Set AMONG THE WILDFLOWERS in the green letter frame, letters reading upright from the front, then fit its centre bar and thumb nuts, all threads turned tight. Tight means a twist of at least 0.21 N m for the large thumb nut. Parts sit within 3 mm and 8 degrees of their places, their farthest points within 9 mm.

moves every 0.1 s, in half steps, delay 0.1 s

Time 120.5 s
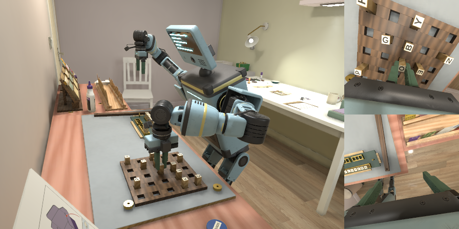C521 R454570616500600500461500592110e483551678 L498621428500600499589500546016e574577426

L496418516e487466507
L490416538e479460513
L482428561
L477458582501502499500
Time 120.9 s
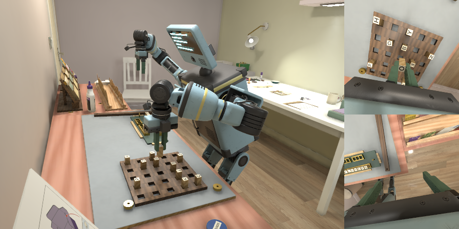C521 R454570616500600500461500592110e483551678 L497605434500600499589500546016e571570427

L472474596
L470494600500502500500
L469498602500504500500e448480521
L470498603e446476525
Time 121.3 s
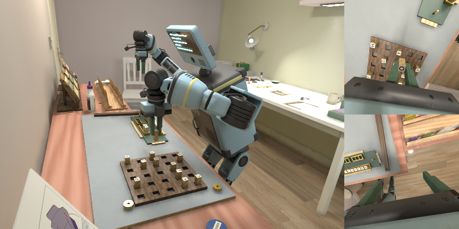C521 R454570616500600500461500592110e483551678 L491600455500600499590501544016e562566431

L472496602501504501500e448480527
L470496600501504501500e442482533
L472496602e439480538
L472494602500504500500
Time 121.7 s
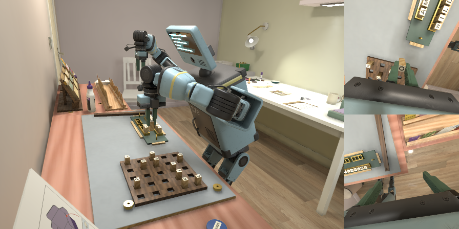C521 R454570616500600500461500592110e483552678 L484599477500600499591501542016e549562437

L470496600
L469498602
L470496603501504501500
L472498602e443482562
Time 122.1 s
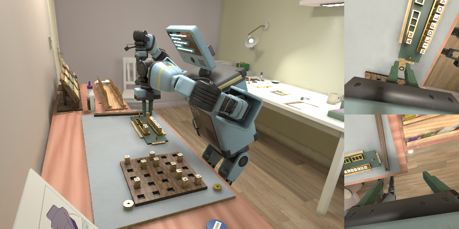C521 R454570616500600500461500592110e483551678 L478598500500600499592501540016e535558448

L473504598e446484565
L476528581e455498554
L482552561500502500500e465516535
L489558531
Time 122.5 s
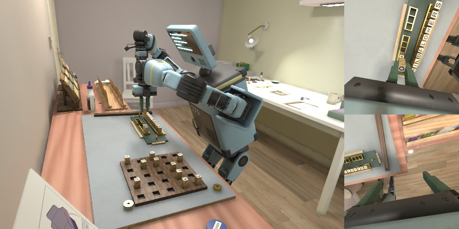C521 R454570617500600500461500592110e483551678 L473602519500600499592501539016e524555461

L497548508
L501542499
L501532499
L500528500
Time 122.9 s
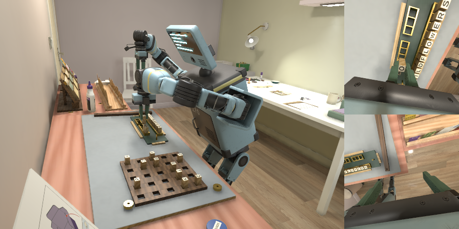C521 R454570616500600500461500592110e483551678 L472612522500600499593501538016e520560463

L500526500
L500518500
hold
hold
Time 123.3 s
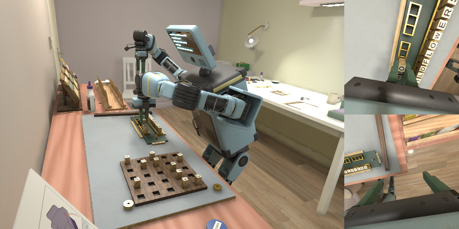C521 R454570616500600500461500592110e483551678 L472617522500600499593501538016e519563462

hold
L500510500
L500522497
L500526497
L500520500500500500517
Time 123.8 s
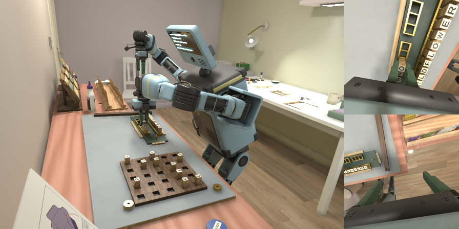C521 R454570616500600500461500592110e483551678 L472620521500600499593501538016e519564462

L500512500
hold
hold
L500496500
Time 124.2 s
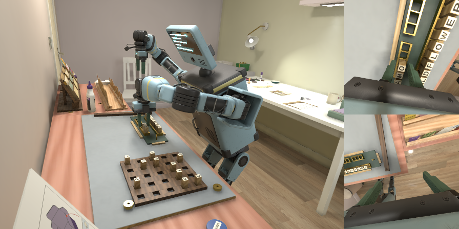C521 R454570617500600500461500592110e483551678 L472622521499600499593501538033e519566462

L501478499
L504460496
L514460477500506500500
L525474458501514499500
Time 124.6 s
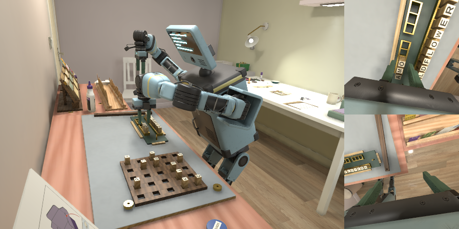C521 R454570617500600500461500592110e483551678 L472616521499600499593501537033e520564461

L534486446501524499500
L537494443500532500500
L537500443500536500500e545506452
L537502443500538500500e548506455
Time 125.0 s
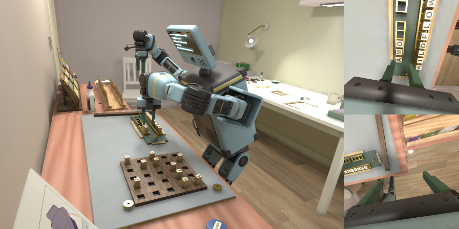C521 R454570616500600500461500592110e483551678 L480614509499600499598501518033e528564452

L537502443500538500500
L535502442499536499500
L534500443500536497500
L535500445501536499500
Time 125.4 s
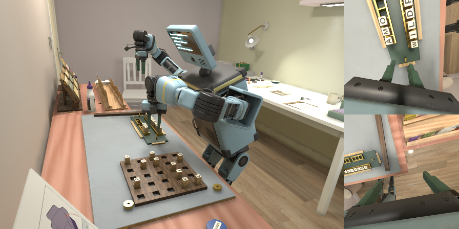C521 R454570616500600500461500592110e483551678 L487614498499600499600501494033e538566442

L535502445500536500500
L537502443500538500500
L535500442500538500500e558512470
L535502442500536500500e559508475
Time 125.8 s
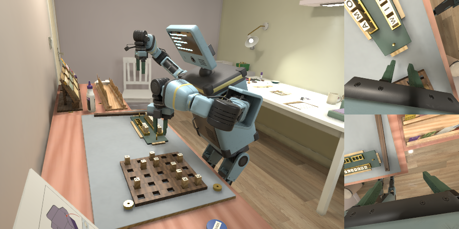C521 R454570616500600500461500592110e483551678 L496614484500600500593500463033e550570434

L537502443499536499500
L535500445499538499500
L534502443500538500500
L535502442500536500500
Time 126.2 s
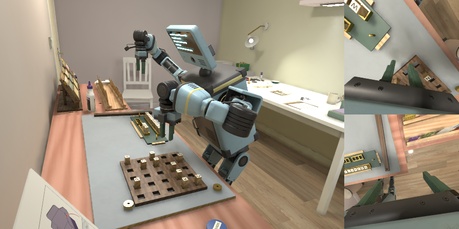C521 R454570617500600500461500592110e483551678 L503615471500600499579500438033e563573429

L537502443500536500500
L535502445500538500500
L535504445500538500500
L534506443500536500500
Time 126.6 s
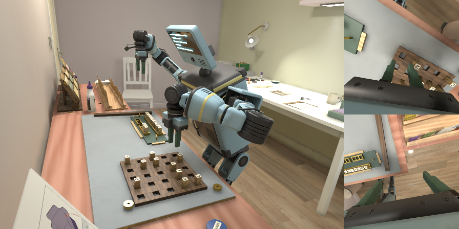C521 R454570616500600500461500592110e483551678 L511615459500600499558500419033e576577426

L527510453499528501500
L521514467497520500500
L511510483499510499500
L503504494
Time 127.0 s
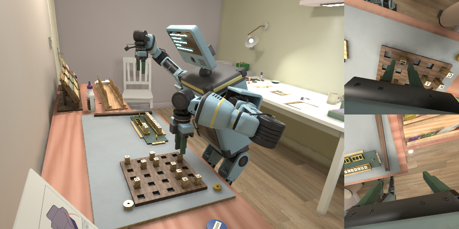C521 R454570616500600500461500592110e483551678 L517617450500600499542499409033e586580425

L500500500500500500500
hold
L500502500
L500516500
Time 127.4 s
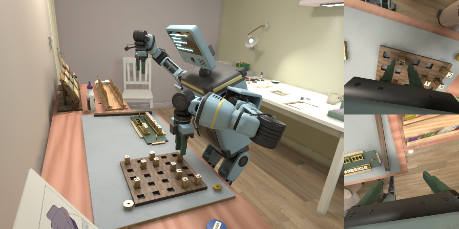C521 R454570616500600500461500592110e483551678 L517618450500600499541499409033e587580425

L500530500
L500532500e506502500
L500524500
L500512500
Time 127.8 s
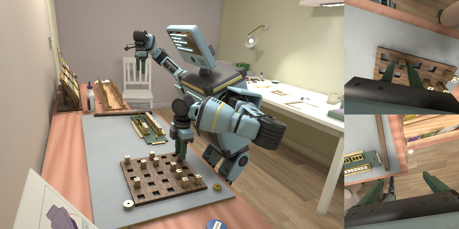C521 R454570616500600500461500592110e483551678 L517623450500600499542499409033e588581425

hold
hold
L500500500500500500467
hold
hold
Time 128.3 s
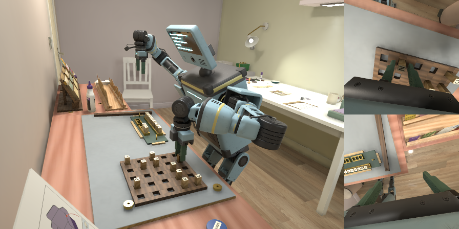C521 R454570616500600500461500592110e483551678 L517624450500600499542499409031e588581425

hold
L500498500
L500482500
L499460501
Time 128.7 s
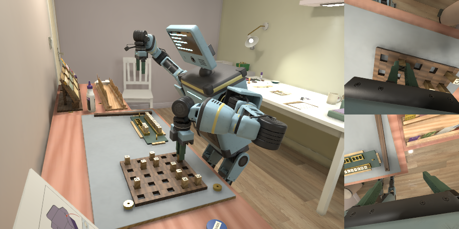C521 R454570616500600500461500592110e483551678 L517624450500600499542499409016e588581425

L499438504500492500500
L493422510500484500500
L486420523500474500500
L476430538501466499500e452462509
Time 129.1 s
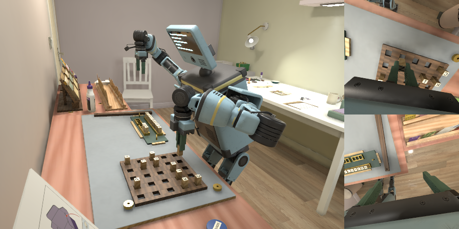C521 R454570616500600500461500592110e483551678 L516612451499600499547499412016e585578425

L465452555501464499500e438462511
L456474569499462499500e429466514
L455490576499462499500e429470517
L453492578501462501500
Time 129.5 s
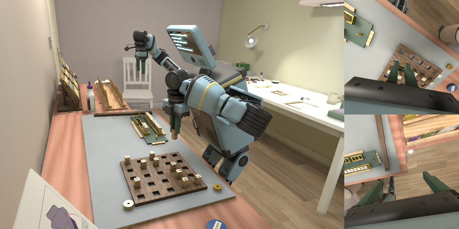C521 R454570616500600500461500592110e483551678 L509601462500600499569499427016e572570427

L453498578501462501500
L452498576500462500500
L453496575500464500500
L453496575501464501500e435470540
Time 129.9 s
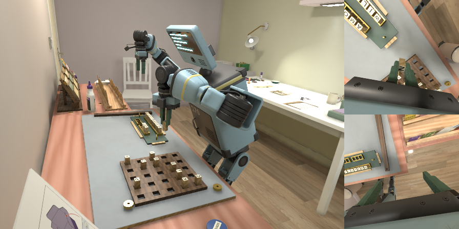C521 R454570616500600500461500592110e483551678 L499600479500600499587499450016e556564433

L455498576501462501500e438472542
L452496576500462500500e435476548
L452496576500462500500e438478551
L453496575500462500500e441476557
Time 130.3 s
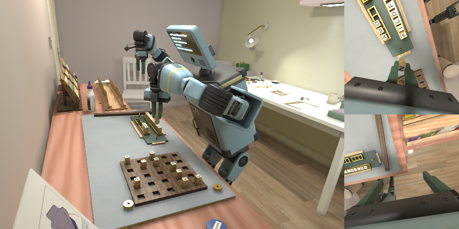C521 R454570616500600500461500592110e483551678 L489599496500600499597499476016e541559443

L453496575500462503500e446474559
L452498576500464503500
L453500575500464500500
L455508574500462500500
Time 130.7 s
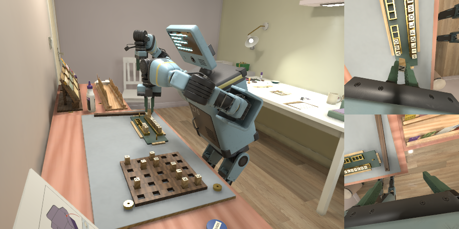C521 R454570616500600500461500592110e483551678 L478598512500600499600500504016e529553456

L462528561500462503500
L473550544500466503500
L487554521501476501500
L496548507500486500500
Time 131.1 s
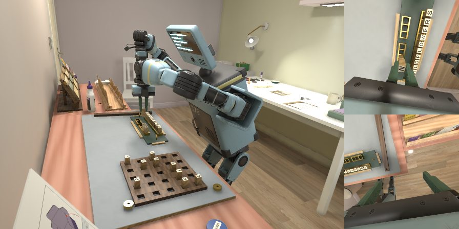C521 R454570617500600500461500592110e483551678 L470604526500600499595501531016e520554468

L500540500500494500500
L500534500500498500500
L500530500
L501526499e497506500
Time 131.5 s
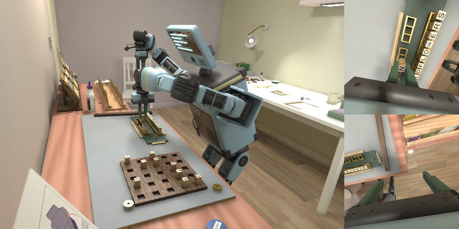C521 R454570616500600500461500592110e483551678 L470613527500600499593501538016e518558468

L501516499
hold
hold
hold
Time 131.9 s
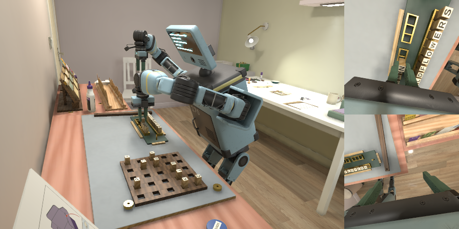C521 R454570616500600500461500592110e483551678 L470617527500600499593501538016e518559467

L500512500
L500524500
L500526500
L497520500500500500517
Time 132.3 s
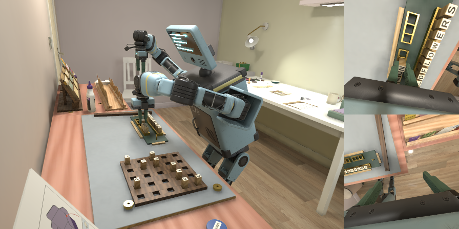C521 R454570616500600500461500592110e483551678 L470620527500600499593500538016e517560467

L499512499
L500504500
hold
L500496500
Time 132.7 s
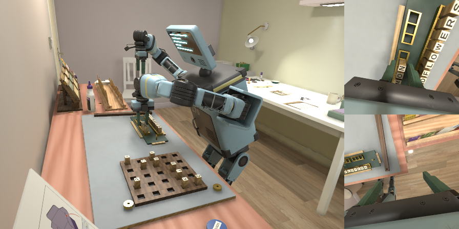C521 R454570616500600500461500592110e483551678 L470622527500600499593500538033e517562467

L500480500
L501462493500502500500
L504460467500506500500
L507470439500514500500
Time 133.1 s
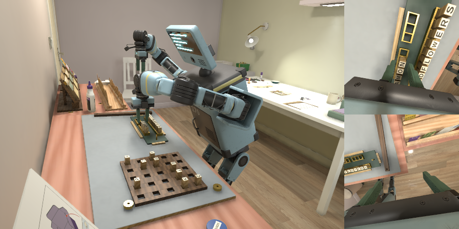C521 R454570617500600500461500592110e483551678 L470618526500600499593500537033e518560467

L511486424500524500500
L511496418500532500500e540508446
L510502419501536499500e542512446
L511500421500538500500e540514452
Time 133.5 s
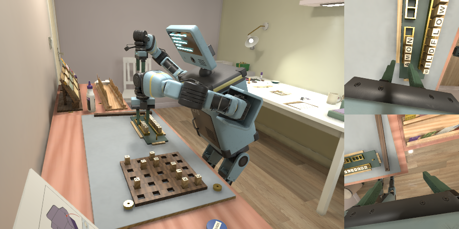C521 R454570616500600500461500592110e483551678 L472614509500600499598501518033e525560456

L511502421500538500500e540516455
L510502419500536500500e540512460
L510502419500536500500
L511500421500538500500
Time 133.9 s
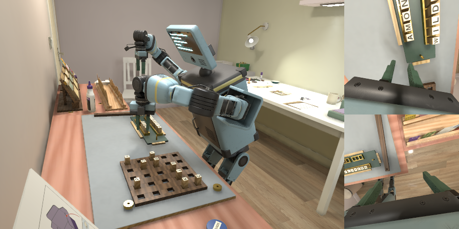C521 R454570616500600500461500592110e483551678 L474615491500600500599500490033e534563446

L511500421500538500500
L510502419499536499500
L511502418499536499500
L511502421500536500500
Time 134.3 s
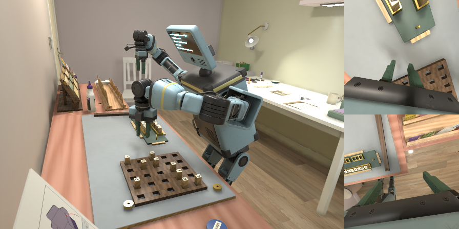C521 R454570616500600500461500592110e483551678 L476614476500600500594500466033e543567439

L511502421500538500500e535510479
L510502419499538501500e535506482
L510502419499536501500e533504484
L511502421500536500500
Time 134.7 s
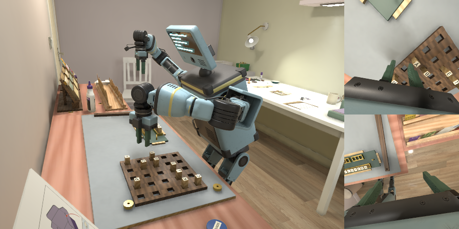C521 R454570616500600500461500592110e483551678 L479615456500600500579500438033e551570434

L511504421500538500500
L510508422499536499500
L507510439497530500500
L504512459499522501500
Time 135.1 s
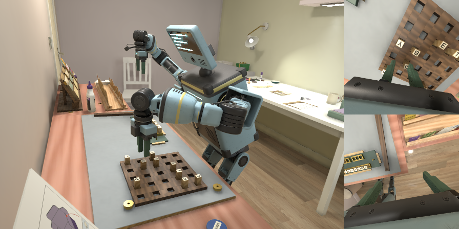C521 R454570616500600500461500592110e483551678 L481616439501600500560499420033e556572431

L503510480500512500500
hold
L500500500
hold
L500502500
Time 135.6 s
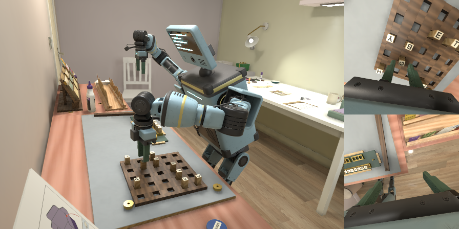C521 R454570617500600500461500592110e483551678 L482618435500600499553499415033e557573430

L500516500
L500530500
L500532500
L500524500
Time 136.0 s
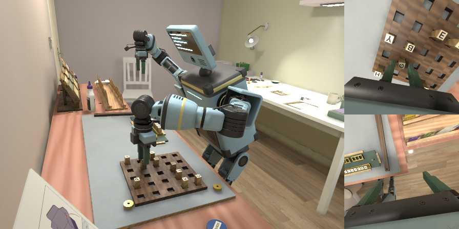C521 R454570616500600500461500592110e483551678 L482622435500600499553499415033e557575430

L500514500
hold
hold
L500500500500500500467
